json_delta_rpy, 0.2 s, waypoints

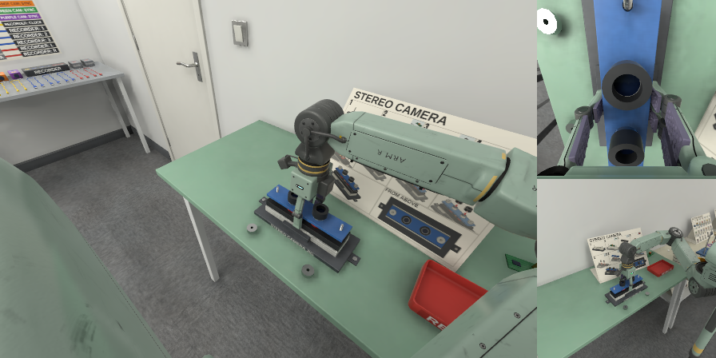R 565 216 51, 0 -1 -100, 100 -4 0, 53. Base. Camera 222 54 477, 59 49 -64, 63 -77 0

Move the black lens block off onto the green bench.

{"arm": {"position": {"x": -0.6, "y": 0.8, "z": 5.0}, "rotation": {"roll": 0.1, "pitch": 0.0, "yaw": 0.0}, "grip": 0.38}, "base": {"forward": -0.1, "left": -0.1, "turn_left": 0.0}}
